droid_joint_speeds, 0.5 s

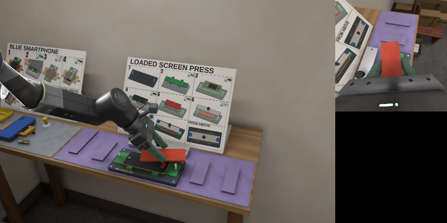R joints 14 27 99 -49 34 80, 550 -265 78, 33 -52 -79, -84 -53 0, 57. Torso joints 287. Base. Camera -33 -709 677, 69 50 -52, 57 -82 -3

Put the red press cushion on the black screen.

[-0.29, 0.03, 0.05, -0.04, 0.45, 0.74, 0.57, 0.000, 0.000, 0.000, 0.000]
